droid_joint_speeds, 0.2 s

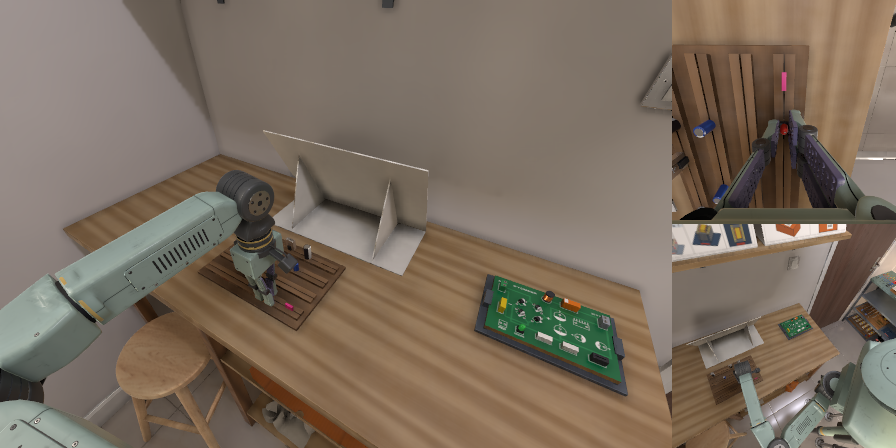R joints -78 94 83 115 84 95 83, 643 151 35, 1 0 -100, -86 51 -1, 11. Torso joints 618. Base. Camera 242 1 539, 78 1 -62, 1 -100 0

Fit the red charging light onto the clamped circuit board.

[0.02, 0.10, -0.14, -0.03, -0.15, 0.09, -0.01, 1.00, 0.000, 0.000, 0.000, 0.00]
